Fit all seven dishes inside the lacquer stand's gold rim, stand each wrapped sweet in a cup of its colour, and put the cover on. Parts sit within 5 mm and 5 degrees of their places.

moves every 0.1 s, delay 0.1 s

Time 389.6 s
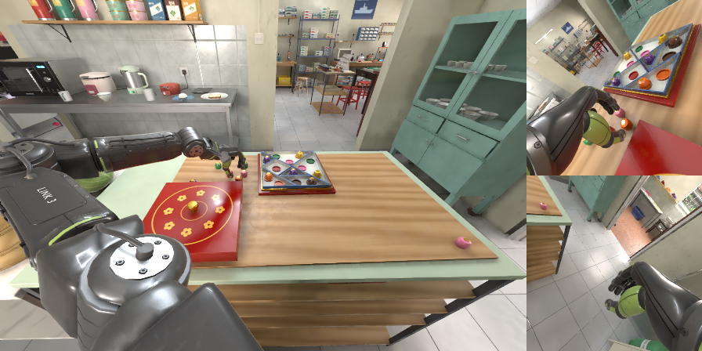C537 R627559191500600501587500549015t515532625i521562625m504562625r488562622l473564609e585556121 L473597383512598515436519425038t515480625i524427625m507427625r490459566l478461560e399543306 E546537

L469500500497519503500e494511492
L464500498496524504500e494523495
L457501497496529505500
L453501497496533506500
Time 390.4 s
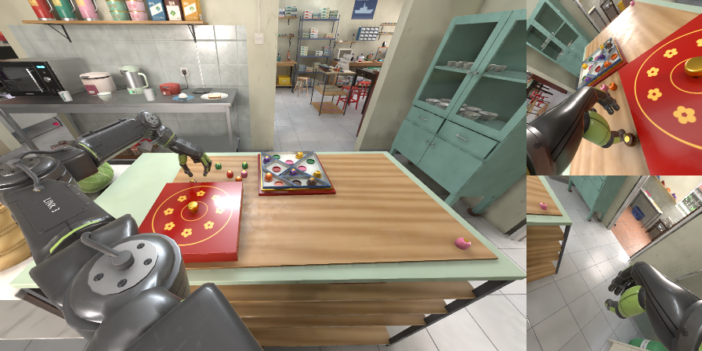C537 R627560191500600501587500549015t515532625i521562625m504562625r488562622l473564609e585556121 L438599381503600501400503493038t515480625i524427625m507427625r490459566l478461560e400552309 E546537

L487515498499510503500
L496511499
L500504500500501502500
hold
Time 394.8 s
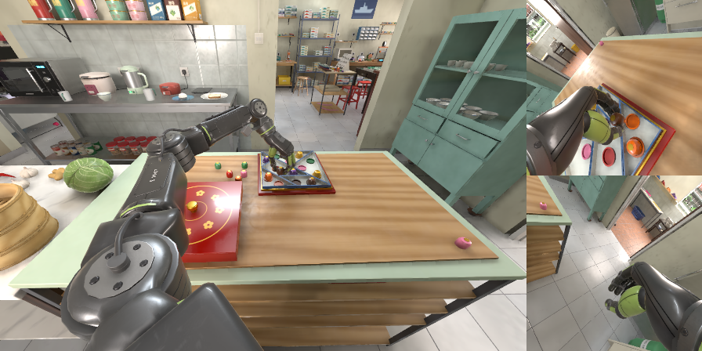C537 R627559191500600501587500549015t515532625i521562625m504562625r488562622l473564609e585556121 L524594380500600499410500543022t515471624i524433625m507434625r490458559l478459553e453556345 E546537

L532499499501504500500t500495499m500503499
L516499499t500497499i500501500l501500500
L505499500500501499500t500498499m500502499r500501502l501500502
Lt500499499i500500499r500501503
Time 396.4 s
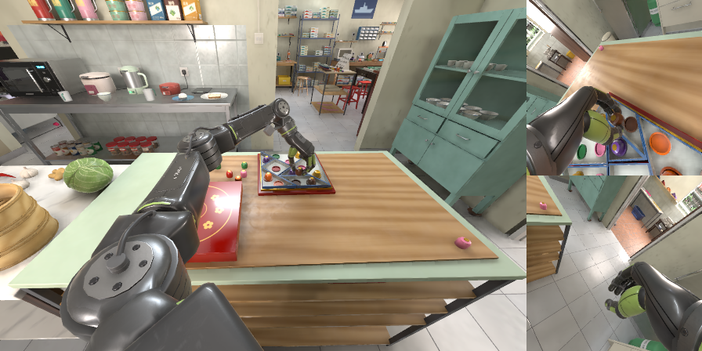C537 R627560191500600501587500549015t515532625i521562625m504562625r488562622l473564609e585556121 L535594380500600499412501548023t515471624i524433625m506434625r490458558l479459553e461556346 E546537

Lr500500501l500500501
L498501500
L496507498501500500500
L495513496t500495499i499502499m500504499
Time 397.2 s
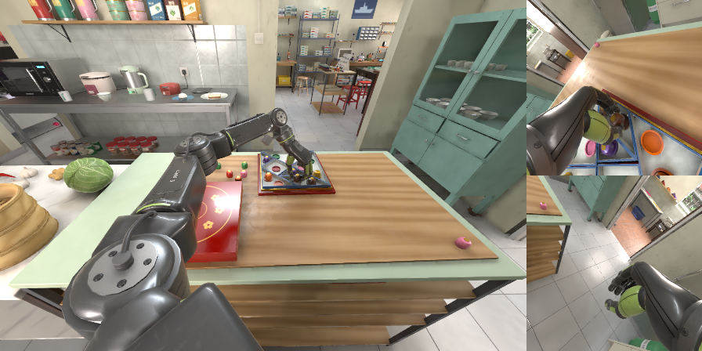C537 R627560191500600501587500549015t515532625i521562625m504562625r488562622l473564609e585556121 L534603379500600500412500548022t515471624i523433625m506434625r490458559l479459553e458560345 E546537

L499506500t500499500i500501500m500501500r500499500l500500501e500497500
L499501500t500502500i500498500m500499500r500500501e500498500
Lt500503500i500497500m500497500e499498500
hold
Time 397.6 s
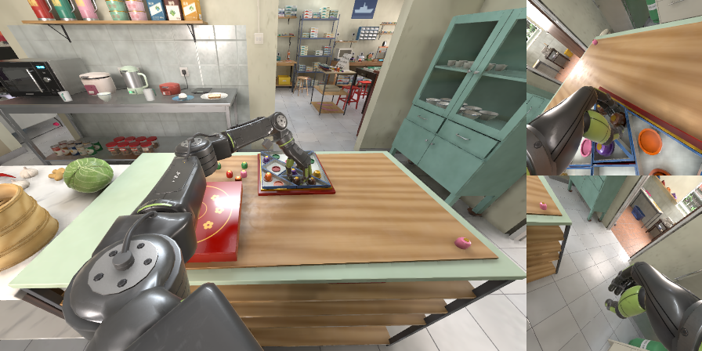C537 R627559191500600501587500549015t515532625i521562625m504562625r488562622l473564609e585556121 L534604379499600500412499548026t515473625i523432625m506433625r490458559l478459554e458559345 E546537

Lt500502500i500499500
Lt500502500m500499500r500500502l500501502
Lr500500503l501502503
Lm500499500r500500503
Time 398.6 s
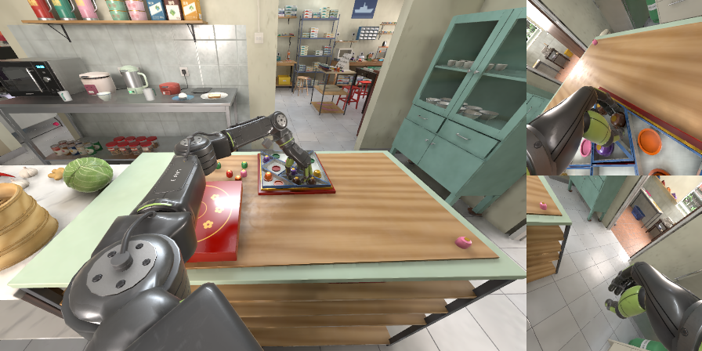C537 R627559191500600501587500549015t515532625i521562625m504562625r488562622l473564609e585556121 L534604379499600500412499548032t515477624i523430625m506429625r490459565l478461559e458559345 E546537

L494483501500499499500m500497500r500501501
L484476502500496499500
L472475503500493500500
L460481504500491500500
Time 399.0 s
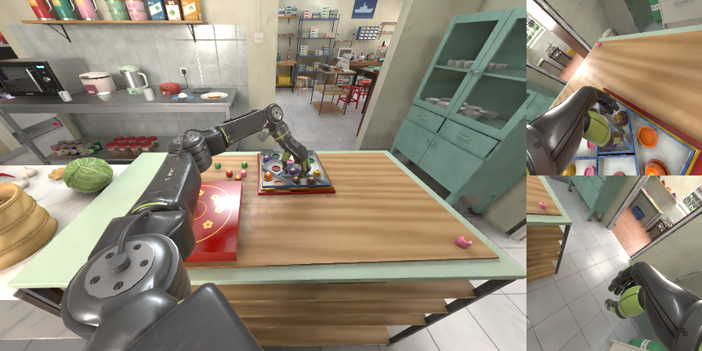C537 R627559191500600501587500549015t515532625i521562625m504562625r488562622l473564609e585556121 L527595380500600501410500543038t515480624i524427625m506426625r490460566l478461560e452556345 E546537

L453490505500489500500
L450497506500488500500
L449499506499488500500
L449499506499488500500
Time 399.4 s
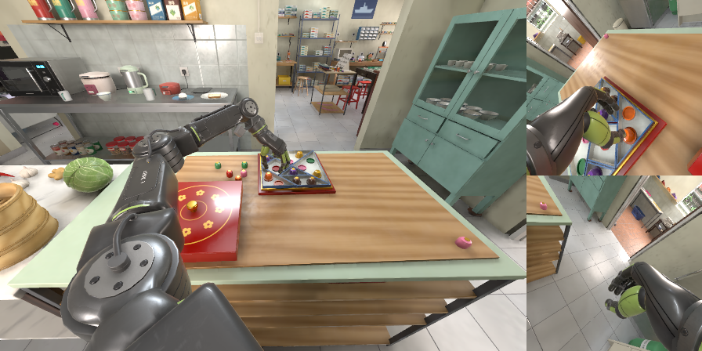C537 R627559191500600501587500549015t515532625i521562625m504562625r488562622l473564609e585556121 L506593383500600500404500527038t515480624i524427625m506426625r490460566l478461560e434555339 E546537

L449499506500488500500
L450500506500488500500
L453504506500489500500
L460512505500491500500
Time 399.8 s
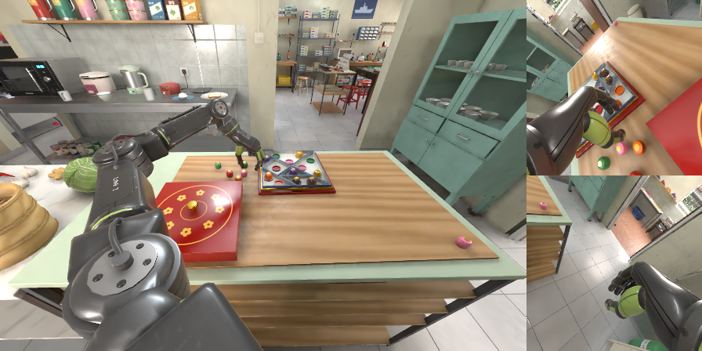C537 R627559191500600501587500549015t515532625i521562625m504562625r488562622l473564609e585556121 L485593386500600501400500509038t515480624i524427625m506426625r490460566l478461560e419555331 E546537

L470519503500493501500
L483520502500496501500
L494515501
L499508501
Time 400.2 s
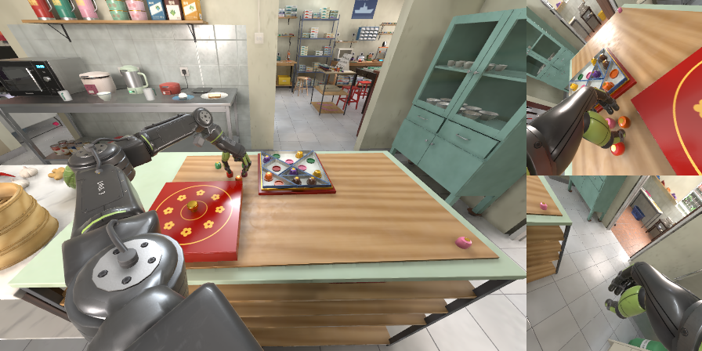C537 R627559191500600501587500549015t515532625i521562625m504562625r488562622l473564609e585556121 L476601387500600500400500502038t515480624i524427625m506426625r490460566l478461560e415554327 E546537

hold
hold
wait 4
L502499500
hold
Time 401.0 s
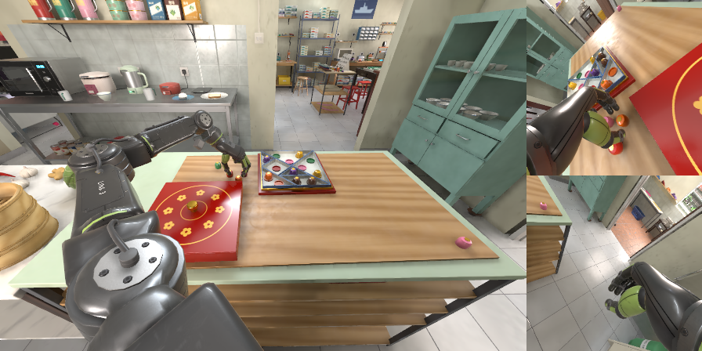C537 R627559191500600501587500549015t515532625i521562625m504562625r488562622l473564609e585556121 L476602387500600500400500502038t515480624i524427625m506426625r490460566l478461560e415554327 E546537

L502499500
hold
hold
L503507501499500500500
L504514502t500494500i500505500m500505500
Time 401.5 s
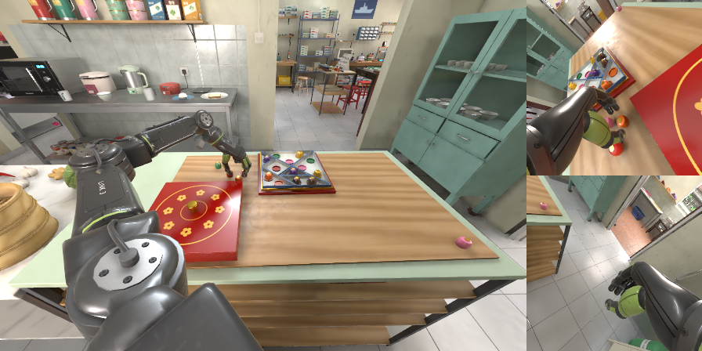C537 R627559191500600501587500549015t515532625i521562625m504562625r488562622l473564609e585556121 L477602387500600500400500502038t515480624i524427625m506426625r490460566l478461560e415555327 E546537

L503517502
L501515501t500494500i500505500m500505500
L500509500t500499500i500501500m501500500
L500503500t501493498i500503499m500503499r500500499l501499499
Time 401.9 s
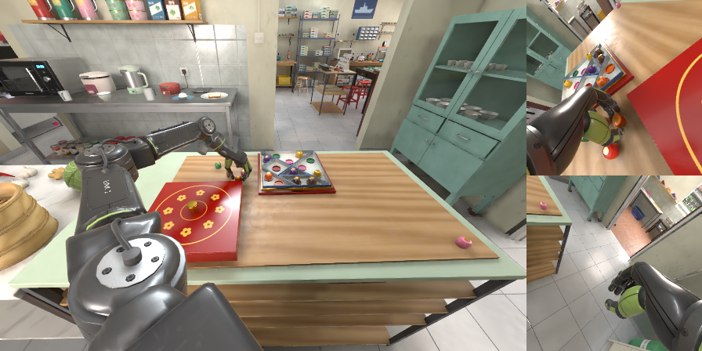C537 R627559191500600501587500549015t515532625i521562625m504562625r488562622l473564609e585556121 L478609387500600499400500503026t515474624i523432625m506432625r490460566l478461560e416555328 E546537

Lt500498500i500503500m500503500r500500501l501500500
Lt500495499i500503500m500503500r500500499
Lt501489498i499506499m500504499r500500497l500500498
Lt501486496i499506498m500505498l501500497
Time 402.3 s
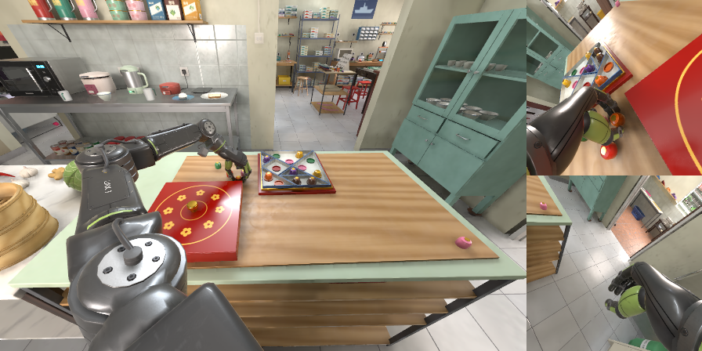C537 R627559191500600501587500549015t515532625i521562625m504562625r488562622l473564609e585556121 L478609387500600499400500502023t515472624i524433625m506434625r490460565l479461559e416555328 E546537

L501498500t501491497i499505498m500503498r500500497
L501492500t501492498m500504499r500500497l501500497
L503484499t500495499i500505499m500503499
L511473497500500497500r500500497l500500498
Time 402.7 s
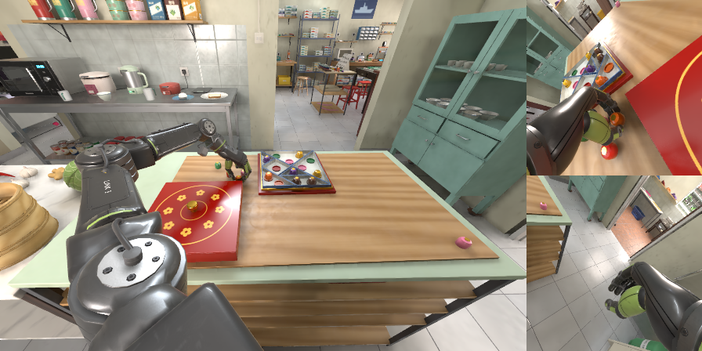C537 R627559191500600501587500549015t515532625i521562625m504562625r488562622l473564609e585556121 L478607387500600499400500502022t515471624i523433625m507434625r490460561l479461555e416555328 E546537

L522466495499499494500t501493499r500500497l500499498
L533469493500498491500t501493499i499503500r500499498
L542476491500498489500t501494499m500502500
L546486489500497488500t501495499m500501500r499498500l500499500
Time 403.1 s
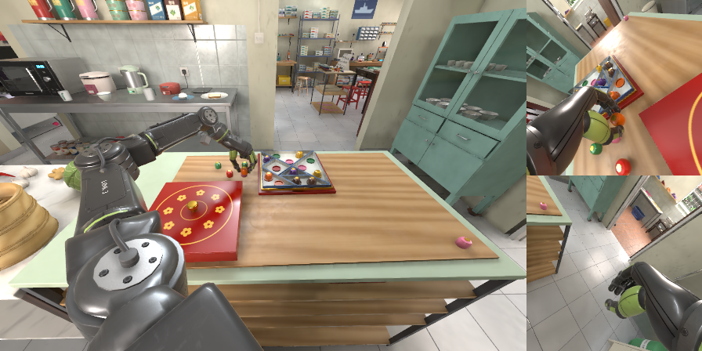C537 R627559191500600501587500549015t515532625i521562625m504562625r488562622l473564609e585556121 L489595385510599500401510501022t515471624i524434626m507434625r491459558l479460553e417555329 E546537

L547495489500497488500t500496499i500503499
L545500490501497488500r500500501l500500501
L541501490501498489500t500497499i500502499r500500502e504500504
L531500492501498491500t500498500m500501500l500501502e503499503
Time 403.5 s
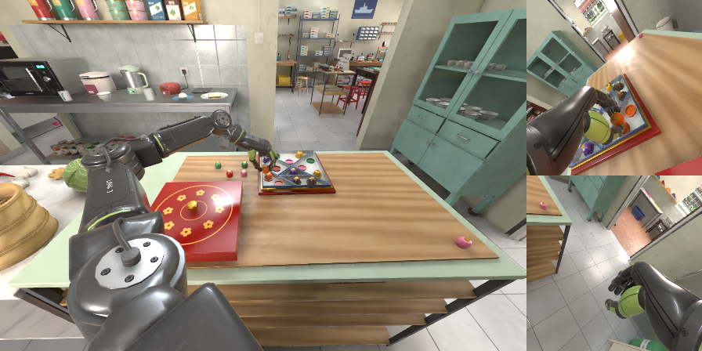C537 R627559191500600501587500549015t515532625i521562625m504562625r488562622l473564609e585555121 L509592380527596501404527497023t515471624i524434625m507434625r490459559l479459554e419555330 E546537

L521500495501498494500r500500502e503500503
L510500498500499497500t501496499e502502501
Lt501496499e501501501
Lt501497499l501500501
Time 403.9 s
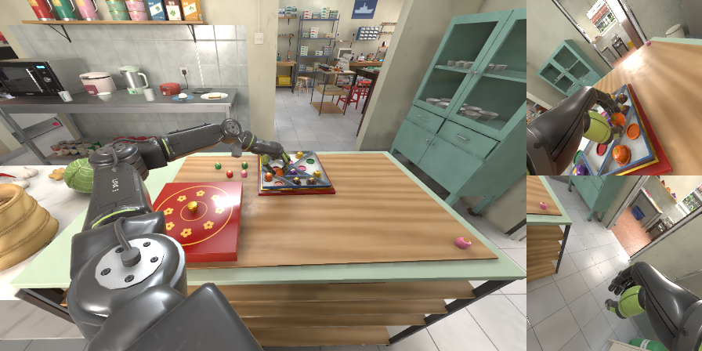C537 R627560191500600501587500549015t515532625i521562625m504562625r488562622l473564609e585556121 L517593378534594501406534495023t515472625i524434625m507434625r490459561l478460555e420556331 E546537

L500500500i499502500r500500501
hold
Lt500496499i499503499
Lr500500499l500500499
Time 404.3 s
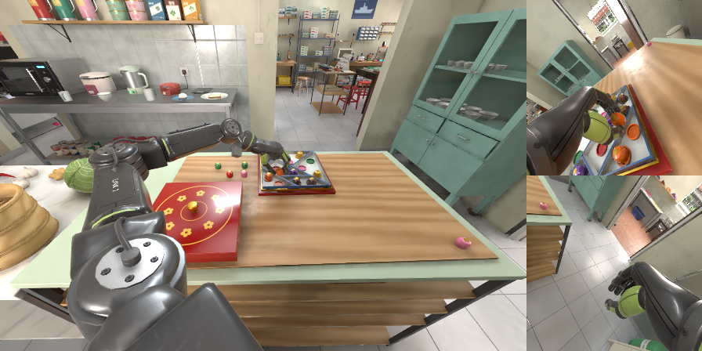C537 R627560191500600501587500549015t515532625i521562625m504562625r488562622l473564609e585556121 L517593378534594501406534495023t516472624i524433626m507434625r490459562l479460556e420556331 E546537

hold
L500500500t501495499m500502499
L499506499501501500500t501494499i500503500r500500499l500499499
L497514498501502500500i500504500r500500498
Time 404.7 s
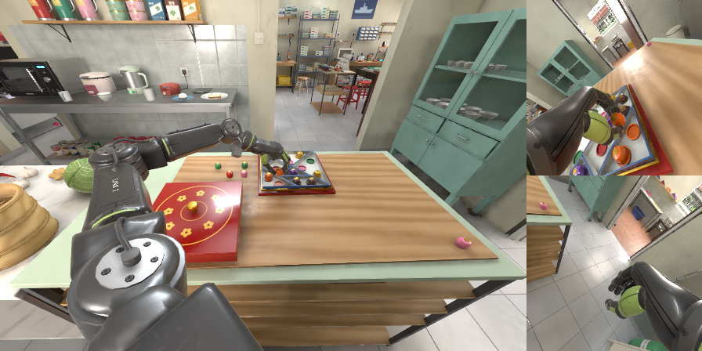C537 R627560191500600501587500549015t515532625i521562625m504562625r488562622l473564609e585556121 L517593378534594502406534495023t515472624i523434625m507434625r490459561l479460555e420556331 E546537

L497519498500502500500l500499498
L499520500t500495499r500499498
L500518500t500496499i499503499
L501514500t500497499i499502499m500501499r499500500l500500501
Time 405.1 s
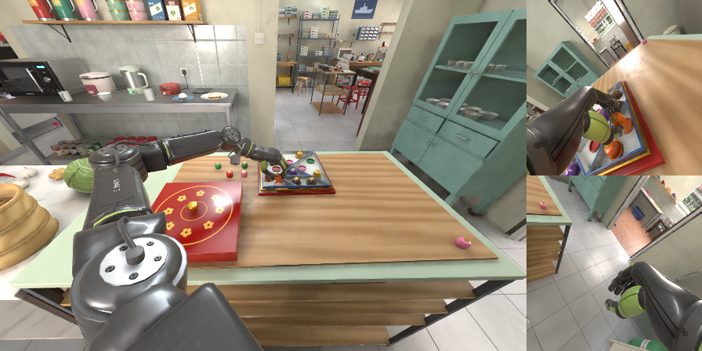C537 R627560191500600501587500549015t515532625i521562625m504562625r488562622l473564609e585556121 L516601377534594501406534498022t515471624i524434626m507434625r490458559l478459553e420557331 E546537

L501508500t500499500i500501500m500501500r500501501l500500501
L502502500t500501500i500499500m500499500
Lt500503500i500497500m500496500
Lt500504500i500496500m500495500
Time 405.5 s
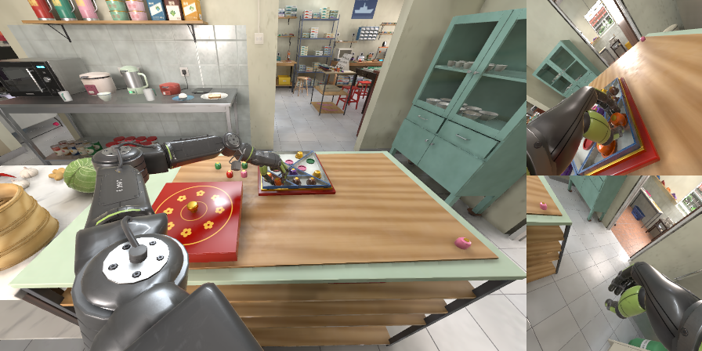C537 R627560191500600501587500549015t515532625i521562625m504562625r488562622l473564609e585556121 L516604377534594501406534498025t515473624i524433626m507433625r490459560l478459554e421558331 E546537

L501500500m500497500
Li500498500
L501499500t501502500
L500492500
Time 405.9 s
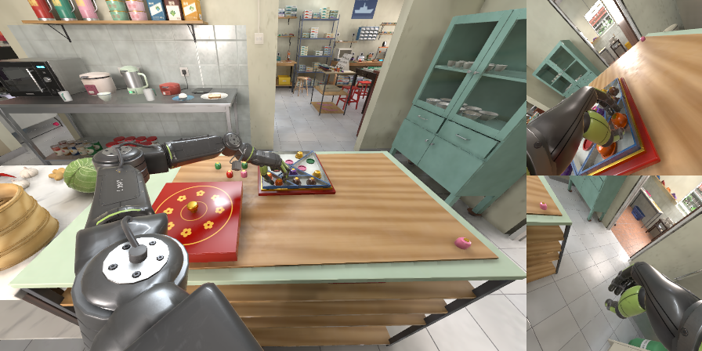C537 R627560191500600501587500549015t515532625i521562625m504562625r488562622l473564609e585556121 L516604377534594501406534497031t515476624i524429626m507430625r490459560l478459554e421558331 E546537

L500483500
L500472500r500500502l500500501
L501466500t499500500r500501503l500500502
L501470500i500501500r500502503
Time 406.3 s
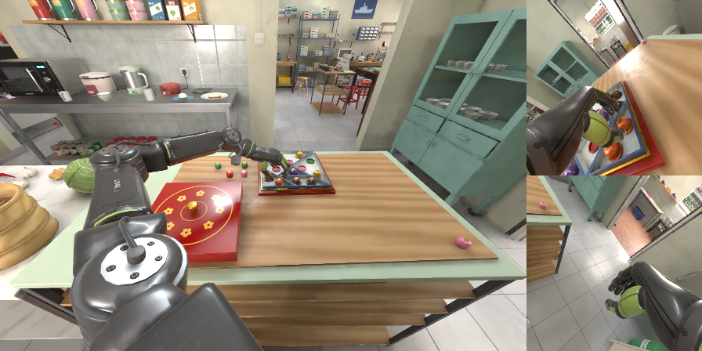C537 R627560191500600501587500549015t515532625i521562625m504562625r488562622l473564609e585556121 L516596377534594501406534498033t516477624i524429626m507430625r490459561l478459555e420556331 E546537

L501478500r500501503l500500502
L501488500r500500503l501501503
hold
Lr500499502l501501502
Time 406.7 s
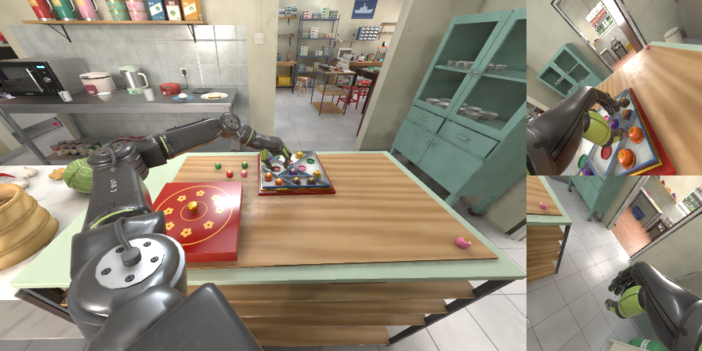C537 R627560191500600501587500549015t515532625i521562625m504562625r488562622l473564609e585556121 L516588377534594501406534497032t515477624i524430626m507430625r490460565l478460558e420556331 E546537

hold
B501499501
B506493511
B516482527
B527472544
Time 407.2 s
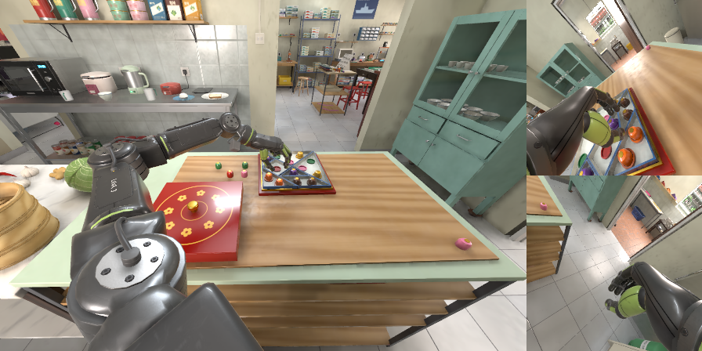C537 R627559191501600501587499549015t515532625i521562625m504562625r488562622l473564609e590556121 L517588377535594501406535498032t515477624i524430626m507430625r490460566l479460559e422556330 E546537

B534466553
B534465553
B529470544
B518481529
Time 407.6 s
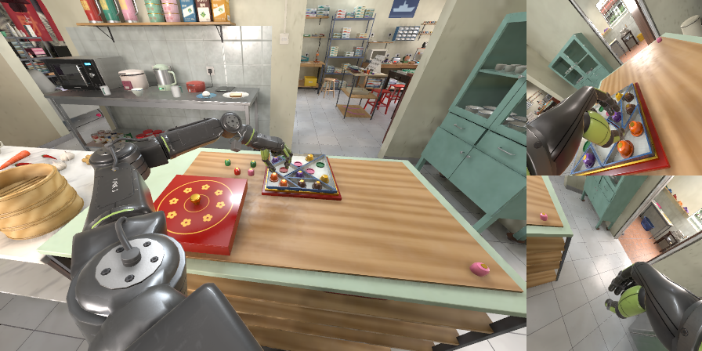C537 R627560191499600501587500549015t515532625i521562625m504562625r488562622l473564609e587556122 L516588377534594501406534498032t515477624i524430626m507430625r490460566l479460559e419556330 E546537

B508491514
B507490515
B514478530
B522466547
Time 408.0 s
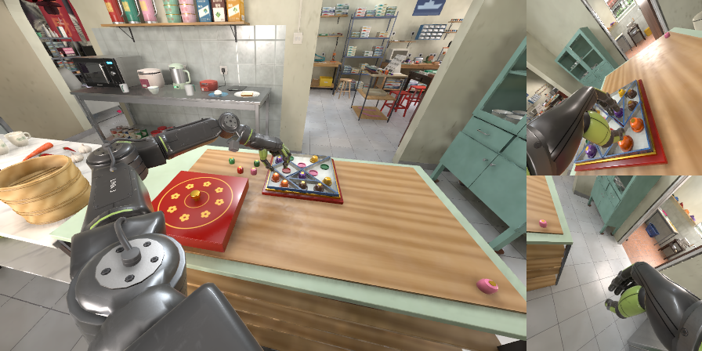C537 R627558191501600501587499549015t515532625i521562625m504562625r488562622l473564609e591556121 L517588377535594501406535497032t515477624i524430626m507430625r490460566l479460559e422556329 E546537

B527460554
B526461552
B521468541
B512482524
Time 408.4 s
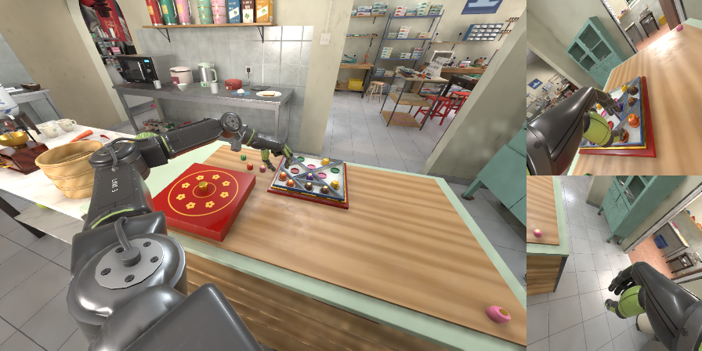C537 R627561191499600501587500549015t515532625i521562625m504562625r488562622l473564609e586556122 L516588377533594502406534498032t515477624i524430626m507430625r490460566l479460559e418556331 E546537

hold
hold
L496499500
hold
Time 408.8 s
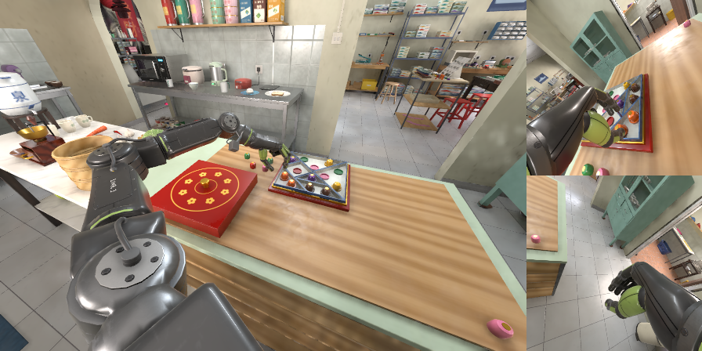C537 R626559191500600500587499550015t515532625i521562625m504562625r488562622l473564609e586556120 L516588378534594501406534497032t515477624i524430626m507430625r490460566l479460559e420556331 E546537

hold
hold
hold
hold
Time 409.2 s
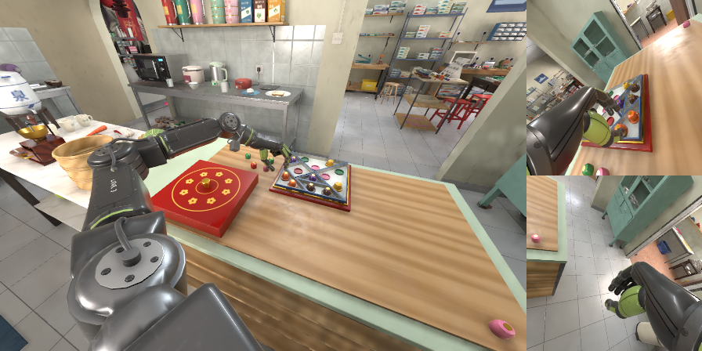C537 R627560191500600501587500549015t515532625i521562625m504562625r488562622l473564609e585556121 L516588377534594501406534498032t515477624i524430626m507430625r490460566l479460559e420556331 E546537

E498500
E482501
E457503
E435505
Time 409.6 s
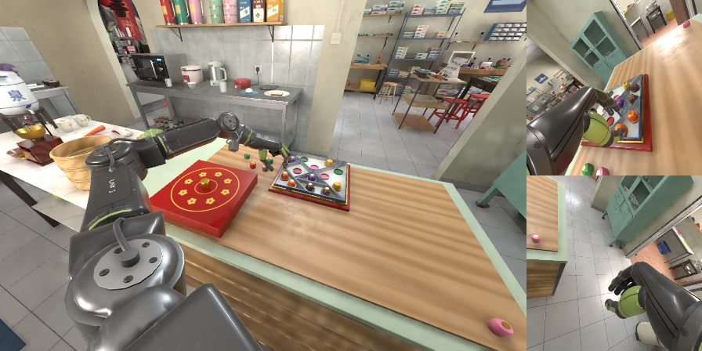C537 R628559196500600501585500552015t515532625i521562625m504562625r488562622l473564609e589556124 L511588378534594503406534494032t515477624i524430626m507430625r490460566l479460559e416556328 E543537

E430505
E448504
hold
hold
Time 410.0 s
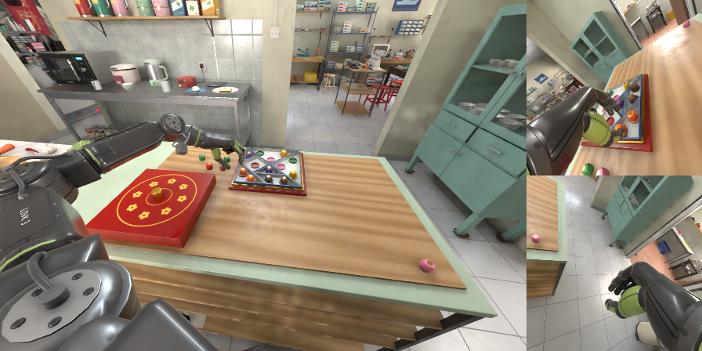C538 R631559230500600501569500573015t515532625i521562625m504562625r488562622l473564609e612555150 L470587375532594511411534470032t515477624i524430626m507430625r490460566l479460559e392555303 E528538

hold
hold
hold
hold
L493501506500494501500t500503500i500497500m500497500
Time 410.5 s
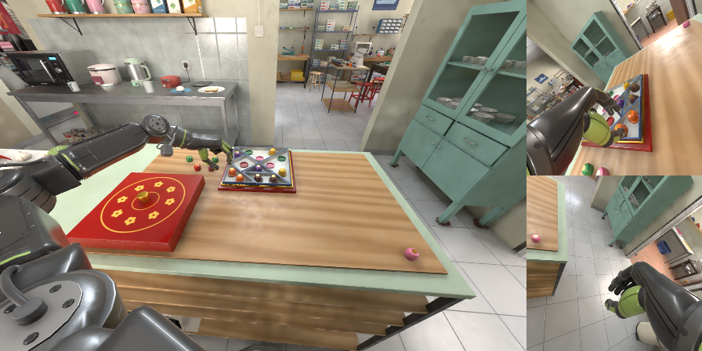C538 R631559233500600501567500574015t515532625i521562625m504562625r488562622l473564609e613555153 L467587375532594512412534468032t515477624i524430626m507430625r490460566l479460559e390555300 E527539

L485504513499488503500
L474507521497479504500t500502500
L465509529496472505500
L460511533495468506500
